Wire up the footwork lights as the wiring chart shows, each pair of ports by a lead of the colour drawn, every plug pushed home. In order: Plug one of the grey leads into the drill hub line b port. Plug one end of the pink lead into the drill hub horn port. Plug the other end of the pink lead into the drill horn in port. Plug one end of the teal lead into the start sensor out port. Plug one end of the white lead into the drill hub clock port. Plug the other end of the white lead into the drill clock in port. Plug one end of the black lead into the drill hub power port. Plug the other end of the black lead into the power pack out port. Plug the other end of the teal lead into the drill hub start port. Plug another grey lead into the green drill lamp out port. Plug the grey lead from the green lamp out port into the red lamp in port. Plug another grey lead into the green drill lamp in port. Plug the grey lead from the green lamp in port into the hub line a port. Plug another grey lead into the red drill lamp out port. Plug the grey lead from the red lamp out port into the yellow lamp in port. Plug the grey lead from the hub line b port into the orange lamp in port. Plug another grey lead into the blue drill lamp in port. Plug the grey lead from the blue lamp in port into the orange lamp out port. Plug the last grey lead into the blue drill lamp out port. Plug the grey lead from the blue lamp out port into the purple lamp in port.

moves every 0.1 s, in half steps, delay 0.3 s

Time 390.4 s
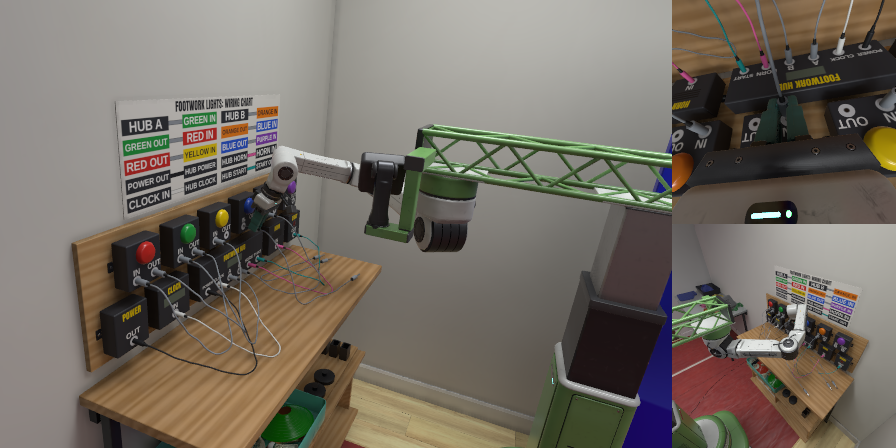C519 R446624581461591515464500407014e546583600

R475500510
R475500510
R480500508
R484500506
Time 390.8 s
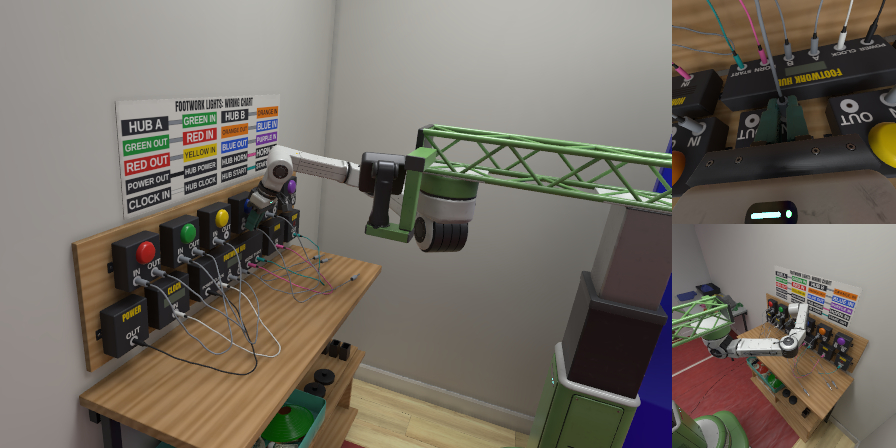C519 R443624583462591515464500407014e543583599

hold
hold
R492500503502500505516
R497500501
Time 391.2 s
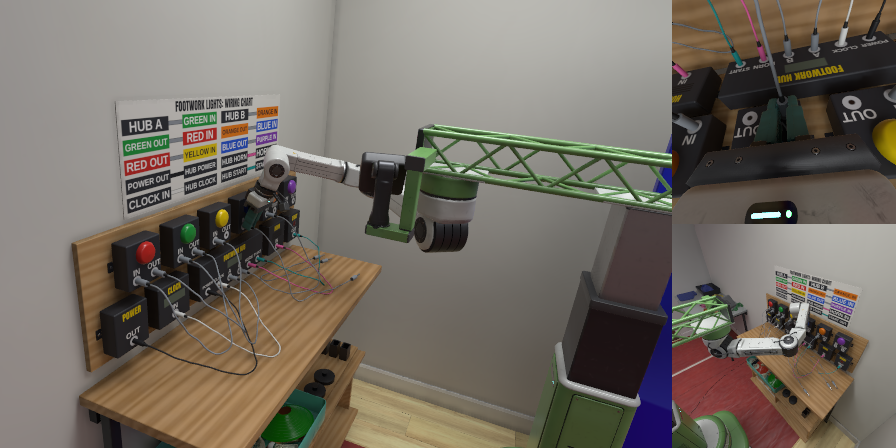C519 R441624583463592514464500407014e541582599

hold
hold
hold
hold
hold
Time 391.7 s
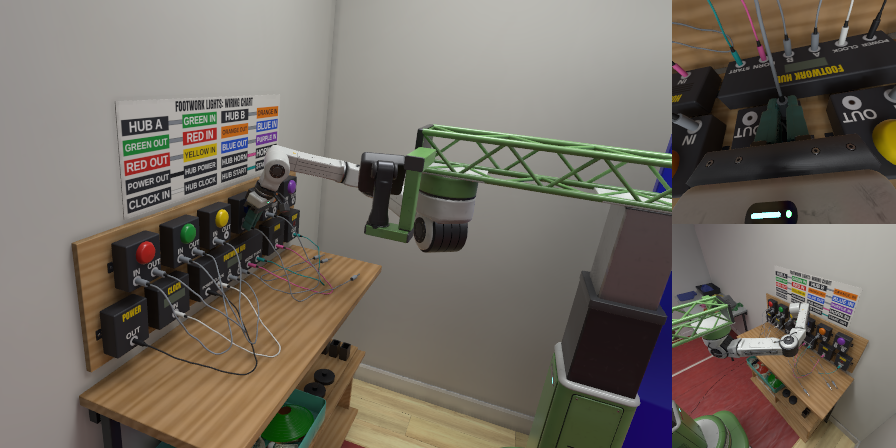C519 R441624583462591515464500407014e541582599

hold
hold
R506492496
R514482494
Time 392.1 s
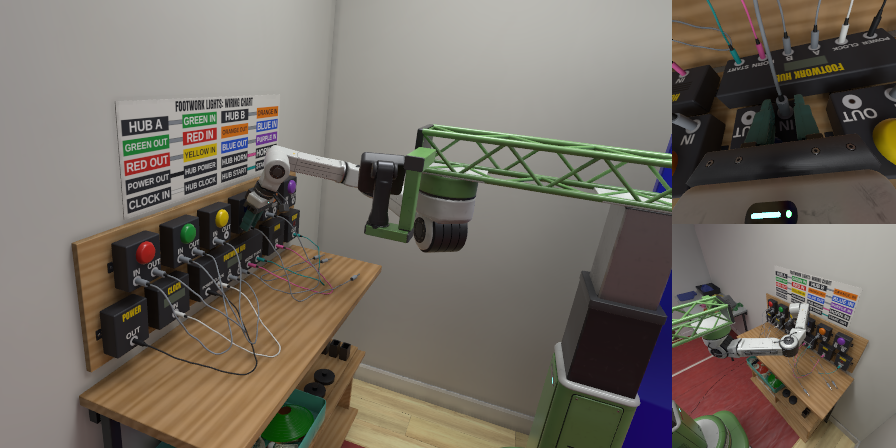C519 R440624584461591515464500407030e541583599

R530468488
R548460483e537482511
R572458475e553480514
R589464472500504500500e566480516
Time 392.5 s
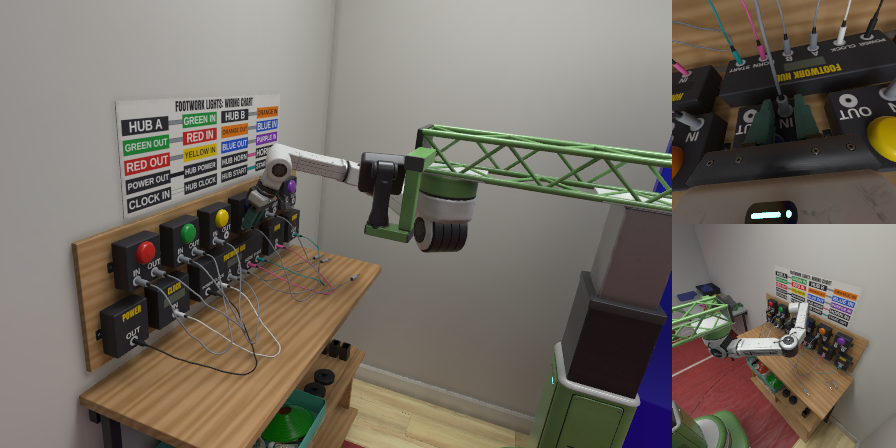C519 R442622583461591515464500407030e542582599

R598482485500514500500e570490516
R599506506500526500500e575496514
R595532533498542499500e576508512
R595552552499554497500
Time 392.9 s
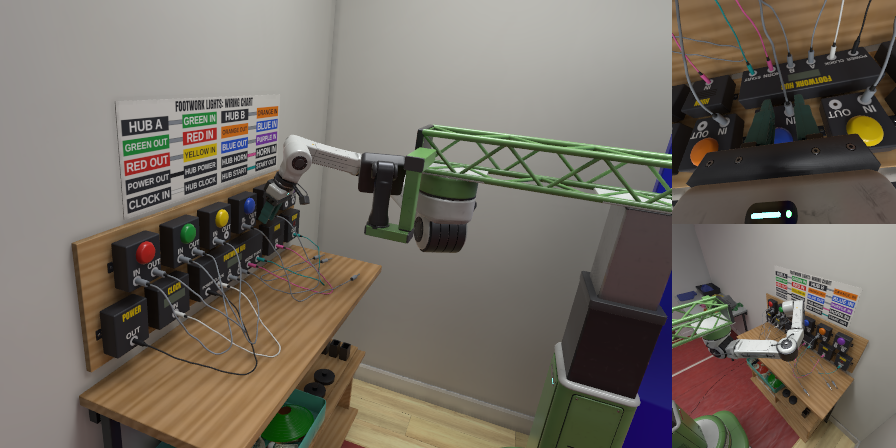C519 R458614578461590516462500408030e553577602

R591562564499560497500
R591566569500562500500
R590568570500562500500
R589568568500564500500
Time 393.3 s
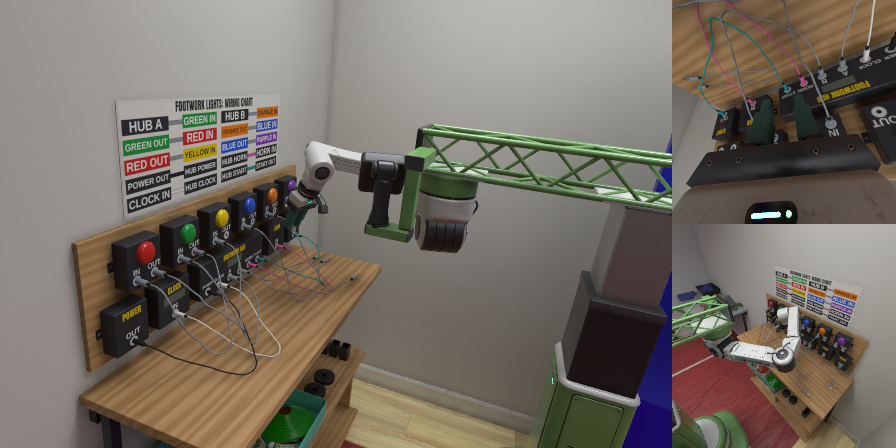C519 R478622585468591527435500424030e569579605

R589568568501564498500e553536497
R588568567501562498500e554542495
R588570567500562500500
R585570568500562500503
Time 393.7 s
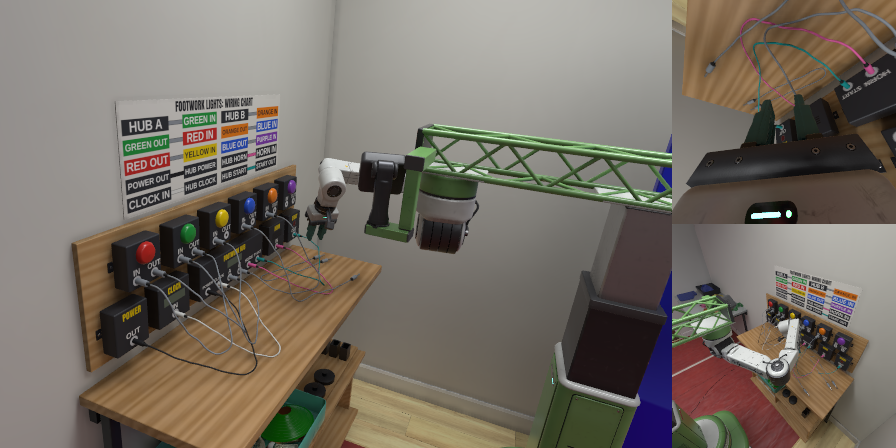C519 R494634598481591538410499456030e583584605

R583574567500562500500
R581572566501562498500e537546489
R579568562501560498500e530548488
R571564556500554500503
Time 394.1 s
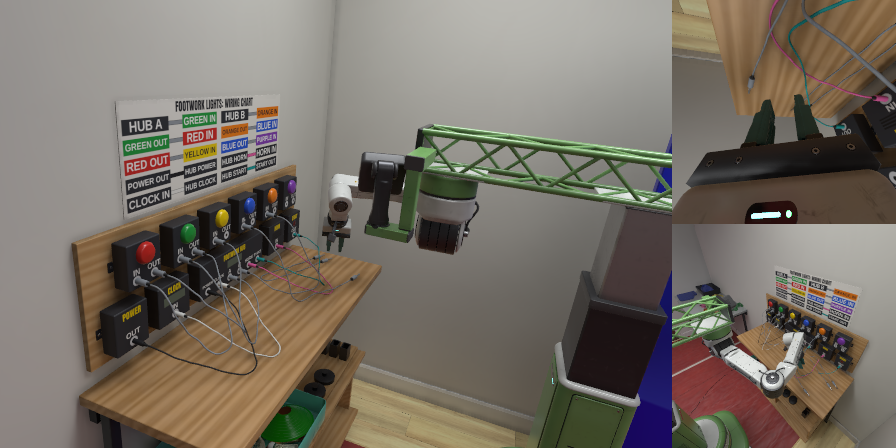C519 R513649612499591542400499499030e594592603

R553548541500540500500
R534530525500526500500
R516514512500514500500
hold
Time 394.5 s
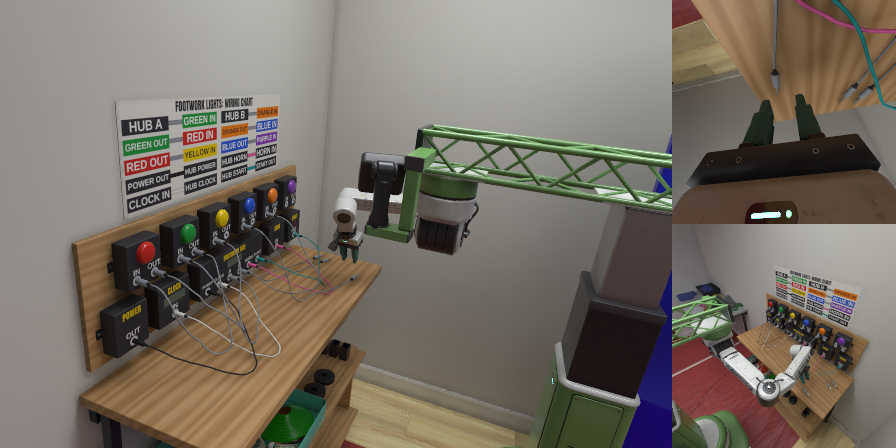C519 R530665627519591538411500545033e601602601

hold
hold
R500512500
R501528498
R501546498
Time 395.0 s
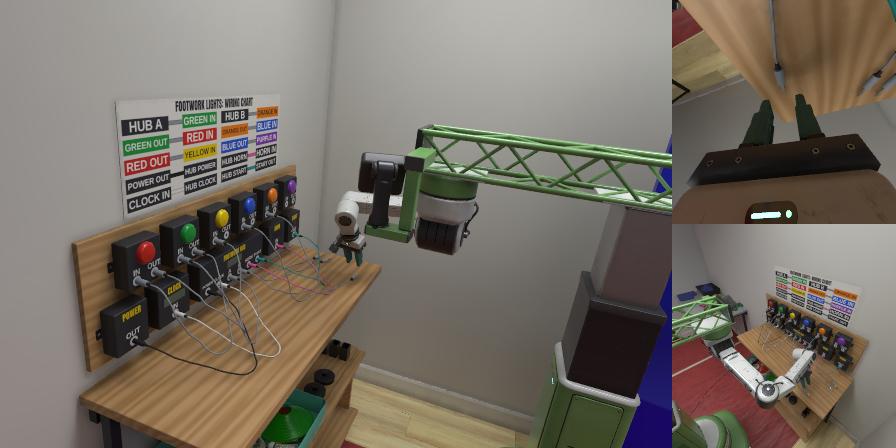C519 R533668629522591536415500553033e602604600

R500556500
R500556500e495534493
R501546498500500500467e496528494
R501530498e495520496
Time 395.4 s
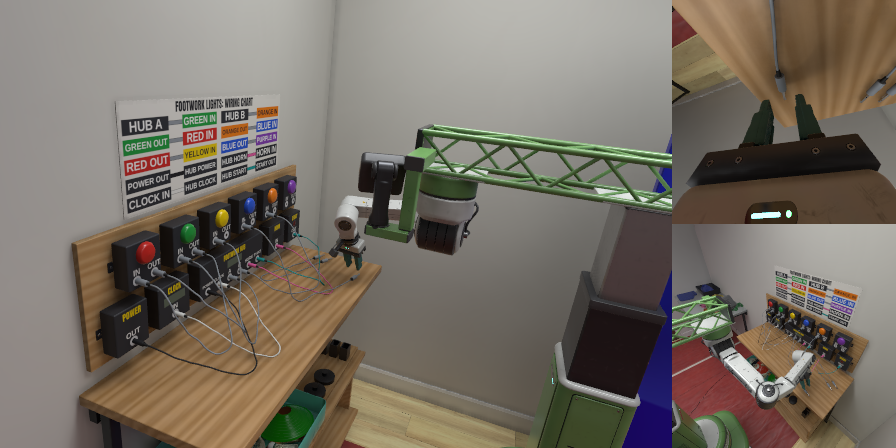C519 R533674629522591536415500552033e602607600

R500516500
hold
hold
hold
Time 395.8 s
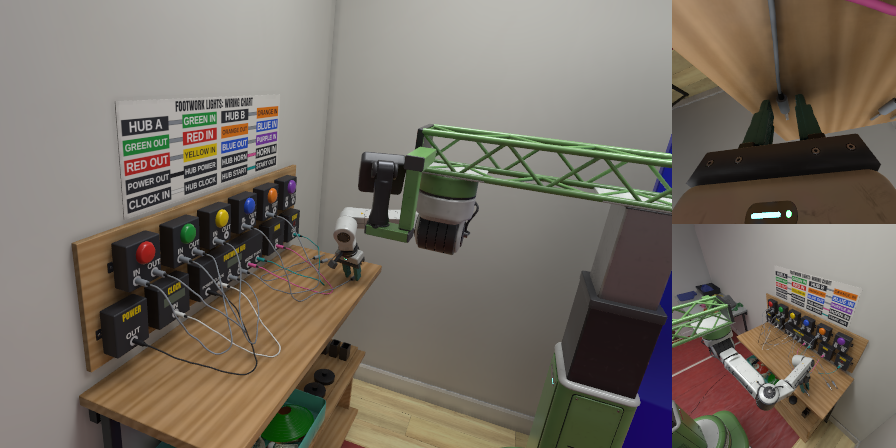C519 R534683629522591536415500553033e601612599

hold
hold
hold
hold
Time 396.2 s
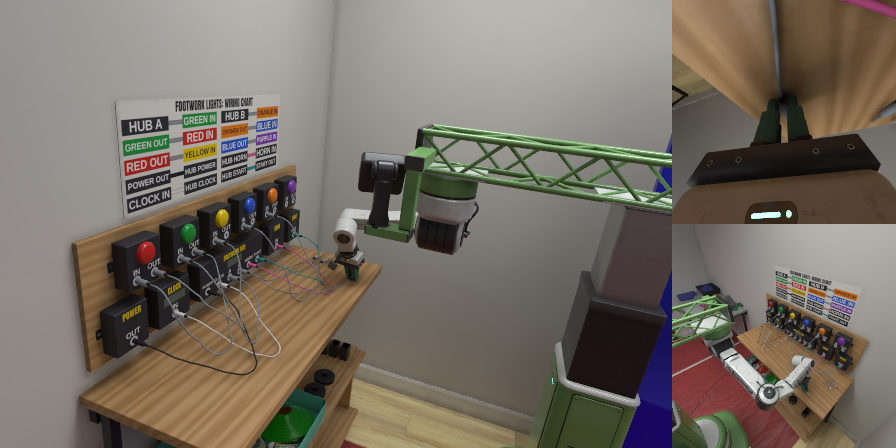C519 R533684629522591536415500553015e601613599

R500486500
R500468500
R498444499501496498500
R492422498499488497500
R474406494496468494500e494444513
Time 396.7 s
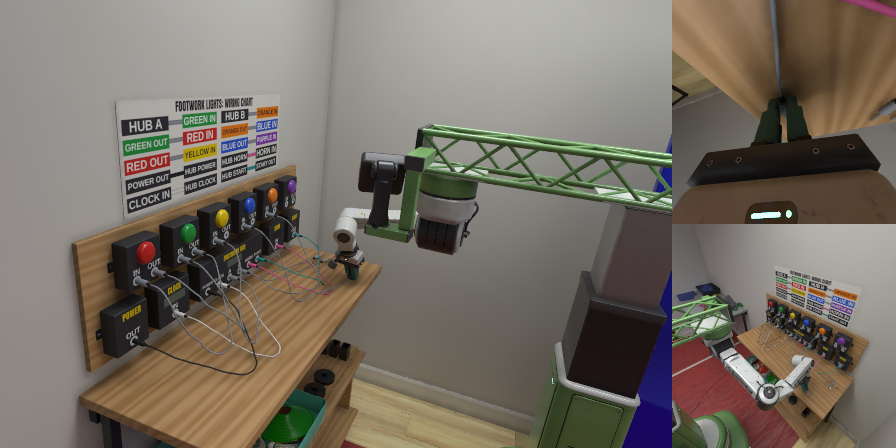C519 R533683629522591536415500552014e601612599

R459400489496446489500
R441398485496426485500
R431396482497412483500
R425394481500406482500e474422508
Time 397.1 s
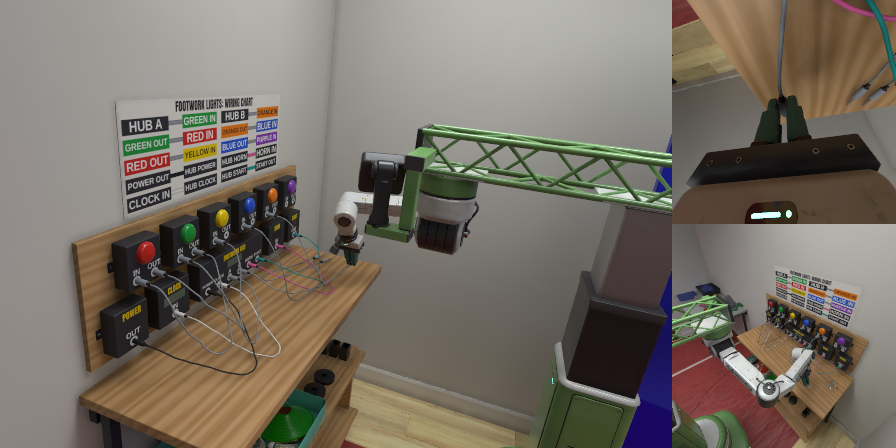C519 R530666628519591538408503538014e601603601

R424396479502404481500e474426503
R423396480507402481500e479426498
R423396480511402483500e482434496
R422402482511408486500e487450496
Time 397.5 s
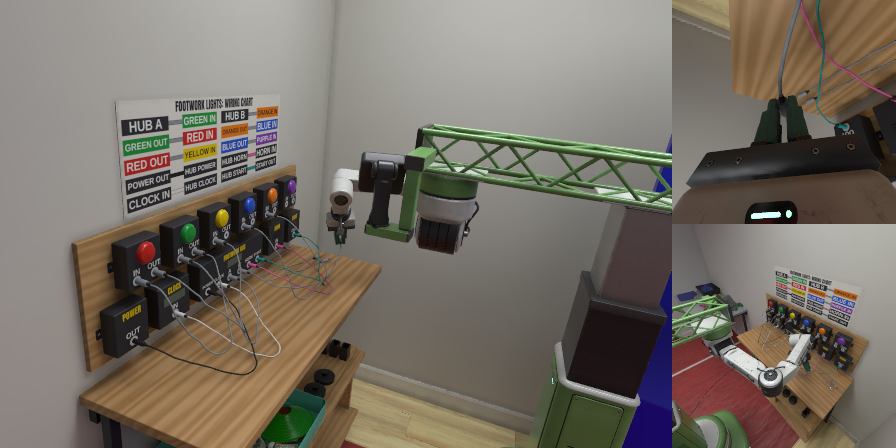C519 R517647625506590544402514485014e596586603

R418414487511416490500
R410444499510436494500
R405476512509456495500
R406510524505478498500
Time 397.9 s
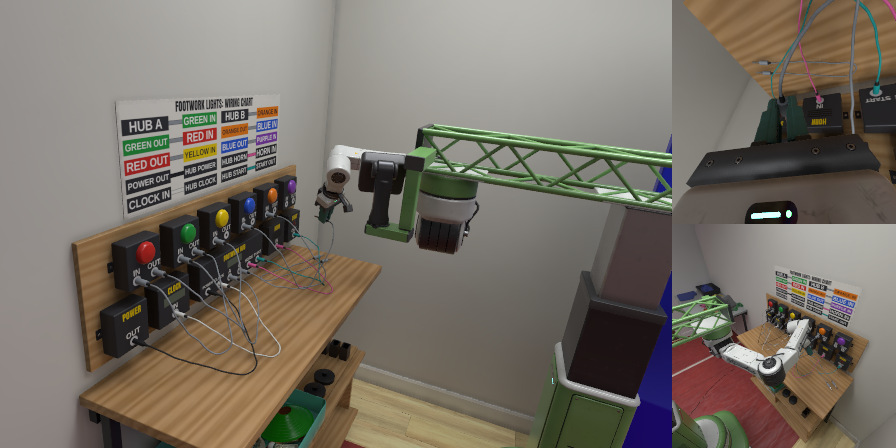C519 R501625621485587547437528428014e592572603

R412528531
R428532530
R445524522500500500500
R468514516
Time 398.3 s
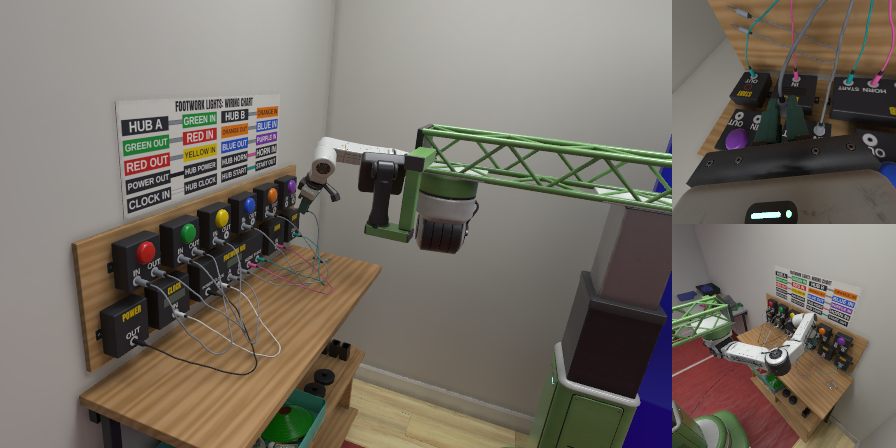C519 R480620623473585544466534412014e580570604

R483508507
R494502504
hold
hold
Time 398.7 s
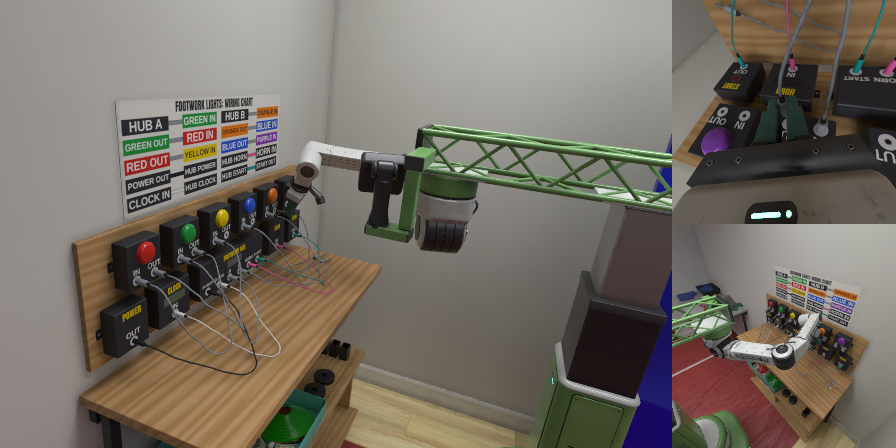C519 R469624627473586544466534412014e568574604

hold
R500500500
R496500503
R491500505
R488498506
R487498505
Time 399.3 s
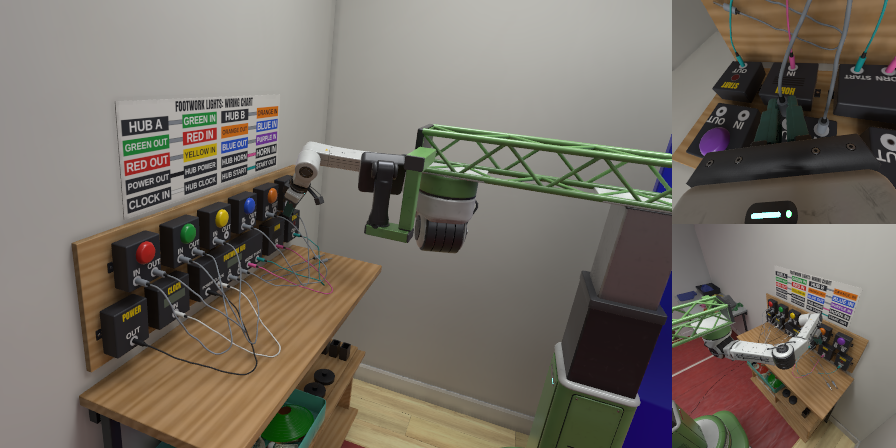C519 R469624628473585544466534412014e567574604

R487498505
R486500506
R483500507
R481500507
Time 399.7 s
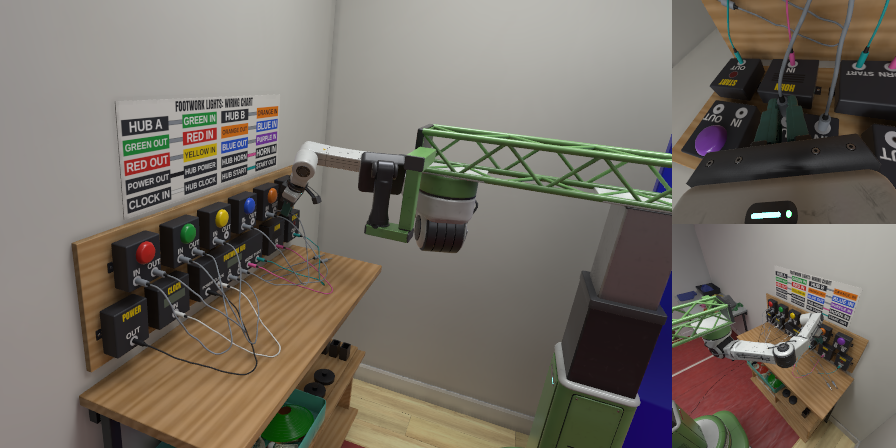C519 R466624629473586544466534412014e565574604

R479500507
R476500508
R473500509
R473500509e481510498
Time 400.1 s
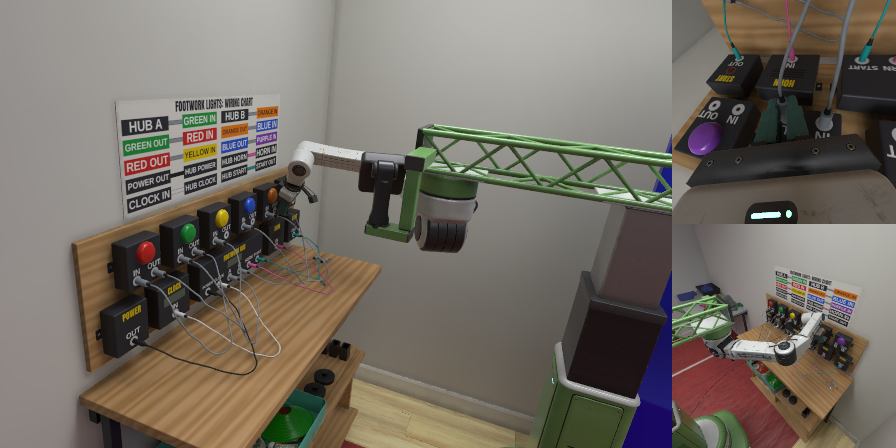C519 R463624630473586544466534412014e562575603

R481500507e489512499
R484500506
hold
hold
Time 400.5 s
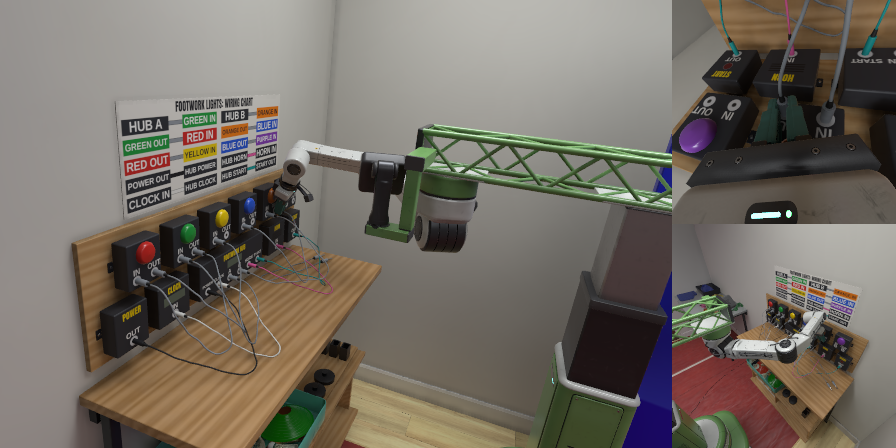C519 R460624631474586544466534412014e558575603

R492500503502498505517
R496500500
R497500501
hold
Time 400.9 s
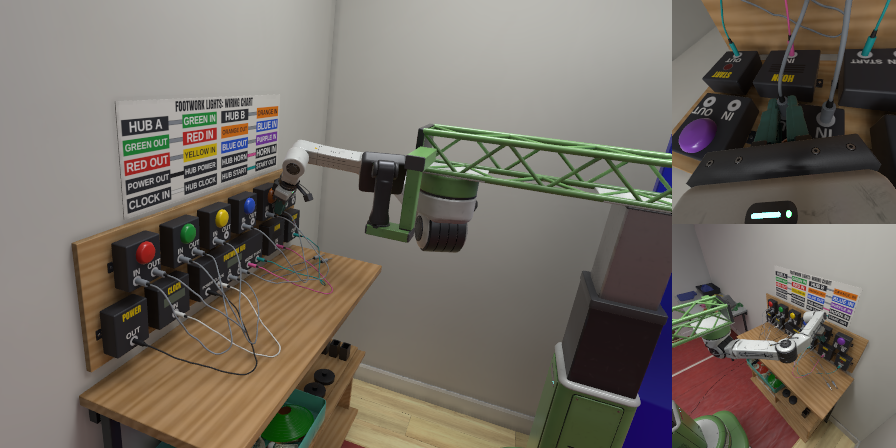C519 R460624631475587543466534412014e557576603

R500500500501498503500
hold
hold
hold
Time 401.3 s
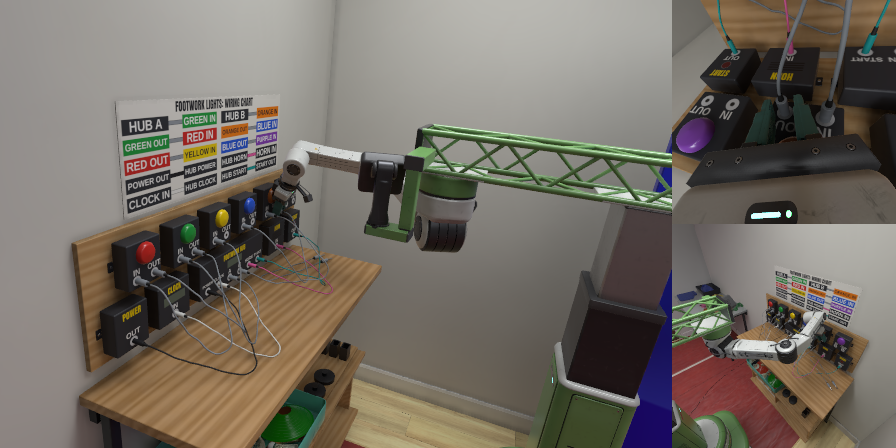C519 R459625631473586544466534412031e558576603

hold
R504492495
R512482488
R528468478
R547460472
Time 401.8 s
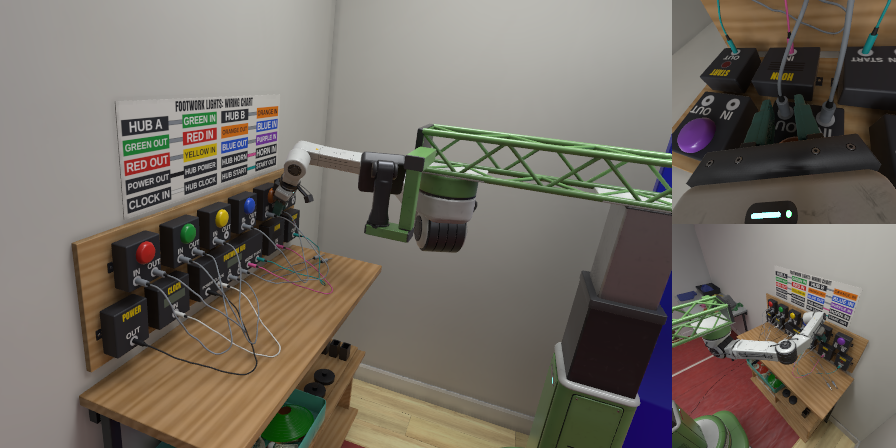C519 R460624631472586544466534412031e558576603

R570460465500502500500
R589466467500508500500
R599484483495526502500
R602506505492546503500e565496498
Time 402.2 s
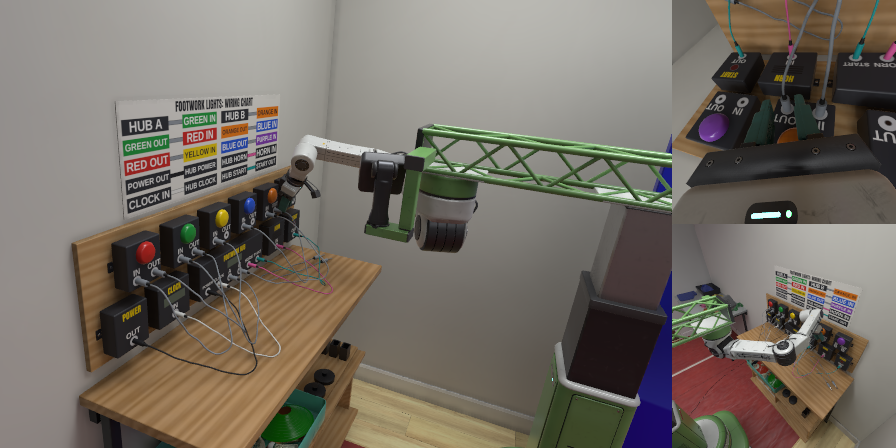C519 R467618627472585544466534412031e564572603

R597532529488570506500e544512501
R593550547489588510500e530524503
R590562557489600514500
R589564559490602515500
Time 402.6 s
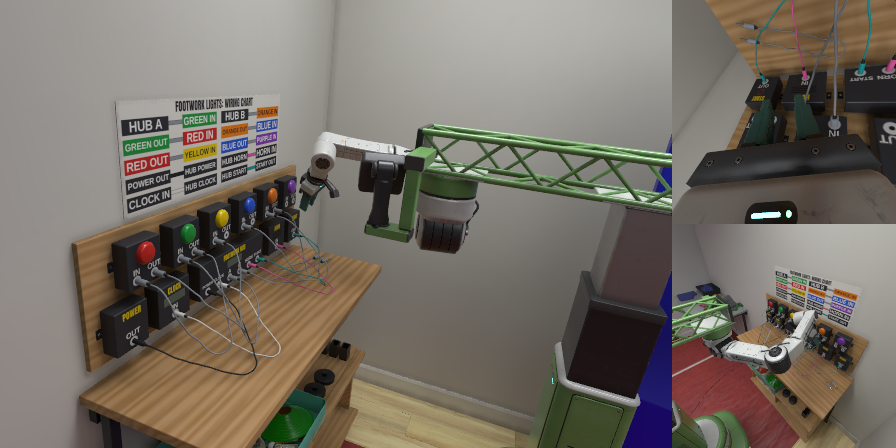C519 R485615624479586546451531419031e580568603

R583562558495600515500
R572566557498596517500
R547574558501586516500
R518584560503576512500e460562509
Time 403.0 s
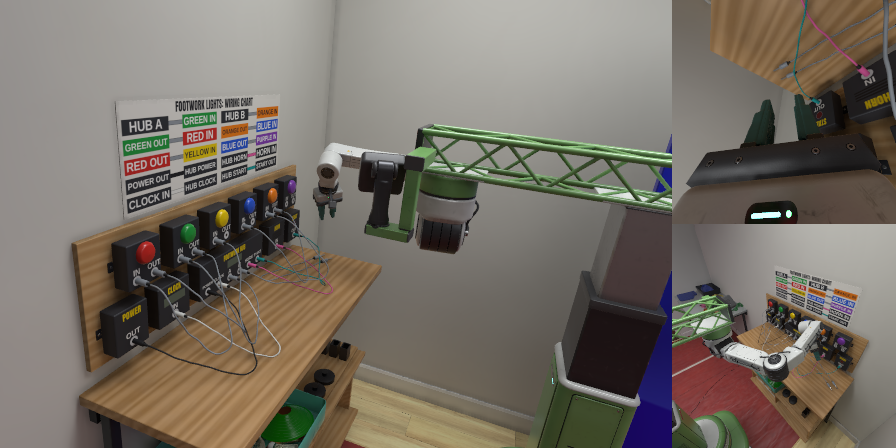C519 R506629637505589545405518475031e585574604

R486592560504564511500
R467598559505556509500
R459596558505550507500
R459586553505544507500
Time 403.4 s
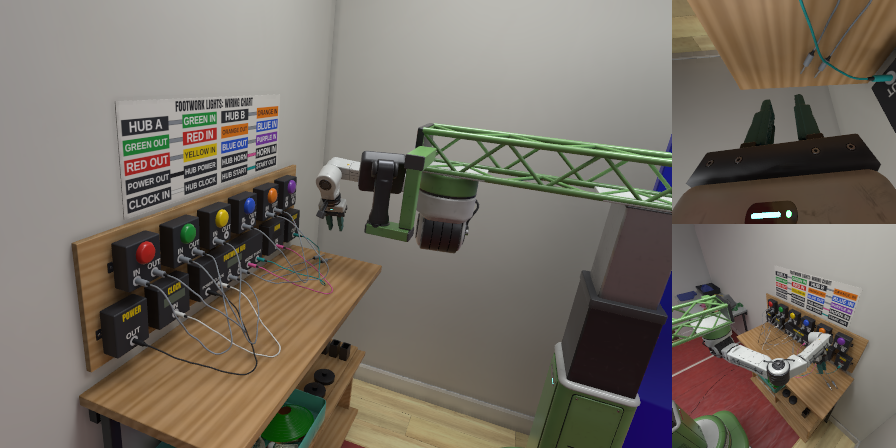C519 R513645649521590537406508534031e583584605

R469564541506532505500
R481542526505520503500
R487520514504510502500
hold
